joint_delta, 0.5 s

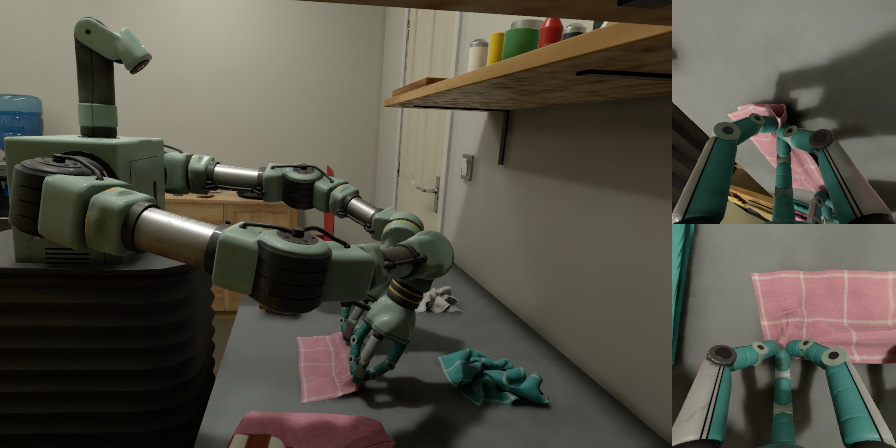R joints 79 24 -86 67 -130 130 117, 514 -174 27, -41 0 -91, 46 87 -20, 5, tips 0 -17 144, 11 5 145, -1 -2 144. L joints 89 -2 -111 47 -94 110 12, 516 -7 26, -41 0 -91, 91 3 -41, 6, tips 0 -2 144, 14 -8 144, -14 -8 145. Torso joints 309. Base. Camera 386 -898 443, 10 98 -20, 100 -9 4

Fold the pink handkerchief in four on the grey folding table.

R504487490468503503479498t500506497i486493492m513495492 L495484490456503520463494t500489493i486508492m517510490 B500500500
